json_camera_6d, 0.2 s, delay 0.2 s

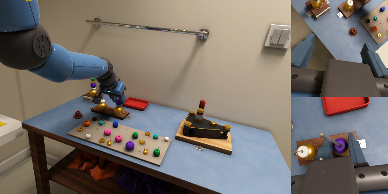R -120 12 830, 16 52 84, 93 22 -30, 34. L -403 -160 752, 52 69 51, 36 36 -86, 94. Camera 399, 10 -93 -36
{"right": {"position": [-0.120, 0.012, 0.830], "rotation": [0.338, -0.830, 0.444, 0.928, 0.215, -0.305], "gripper": 0.034}, "left": {"position": [-0.403, -0.160, 0.752], "rotation": [0.774, -0.630, 0.055, 0.358, 0.365, -0.859], "gripper": 0.094}}

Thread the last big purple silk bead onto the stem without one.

{"right": {"position": [-0.122, 0.014, 0.824], "rotation": [0.338, -0.829, 0.445, 0.928, 0.215, -0.304], "gripper": 0.040}, "left": {"position": [-0.403, -0.160, 0.752], "rotation": [0.774, -0.630, 0.055, 0.358, 0.365, -0.859], "gripper": 0.094}}
